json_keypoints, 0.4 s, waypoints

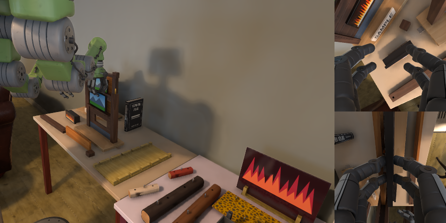R 478 241 263, 1 -1 -100, -100 -2 -1, 5, tips 18 -11 146, 18 10 146, -18 10 146, -18 -12 146. L 449 524 195, 53 -1 -85, -57 -75 -35, 51, tips 19 34 147, 18 -34 147, -18 -33 146, -18 34 147. Base. Camera -129 -805 627, 71 61 -35, 68 -73 11
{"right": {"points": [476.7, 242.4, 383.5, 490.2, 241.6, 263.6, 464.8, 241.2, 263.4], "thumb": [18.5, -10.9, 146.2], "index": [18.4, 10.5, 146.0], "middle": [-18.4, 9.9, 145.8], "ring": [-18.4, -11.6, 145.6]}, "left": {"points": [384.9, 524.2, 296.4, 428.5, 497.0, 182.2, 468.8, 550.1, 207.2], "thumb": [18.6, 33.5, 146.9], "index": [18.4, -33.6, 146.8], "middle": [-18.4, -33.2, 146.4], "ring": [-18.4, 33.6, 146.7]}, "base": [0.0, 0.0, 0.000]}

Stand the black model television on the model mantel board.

{"right": {"points": [476.5, 242.6, 380.8, 487.4, 241.9, 260.9, 467.4, 241.5, 260.7], "thumb": [18.4, 3.4, 139.7], "index": [18.4, -9.4, 136.5], "middle": [-18.4, -9.1, 136.4], "ring": [-18.4, 6.6, 136.9]}, "left": {"points": [385.0, 524.3, 296.2, 428.6, 497.1, 182.0, 469.0, 550.3, 207.1], "thumb": [18.6, 33.6, 146.9], "index": [18.4, -34.2, 146.9], "middle": [-18.4, -33.8, 146.3], "ring": [-18.4, 33.7, 146.6]}, "base": [-0.1, -0.2, 0.000]}
